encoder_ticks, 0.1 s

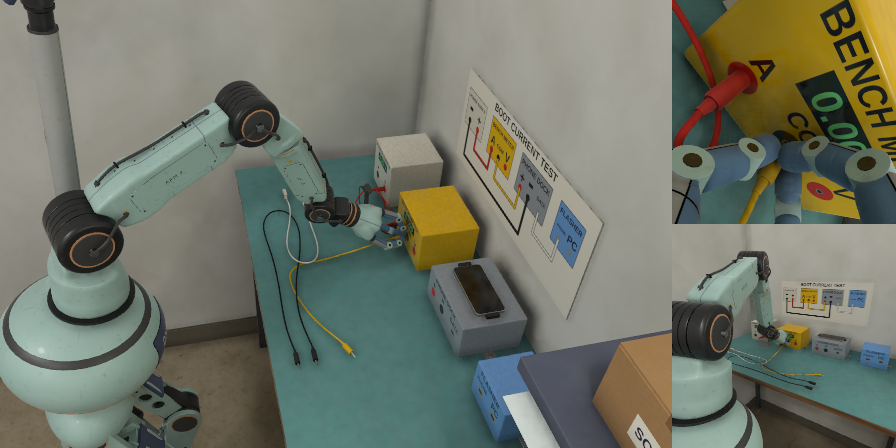R joints -20 55 95 32 -37 43, 679 182 51, 85 -1 -53, 26 -87 42, 4, tips 0 -11 146, 4 2 141, -10 9 145. Torso joints 291. Base. Camera 220 -968 1119, 19 74 -65, 97 -23 2
1819,2670,3129,2407,1625,2542,4,0,-11,146,4,2,141,-10,9,145,291,0,0,2048

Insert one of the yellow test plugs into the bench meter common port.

1819,2670,3130,2407,1624,2542,11,0,-15,146,8,4,141,-14,11,145,291,0,0,2048
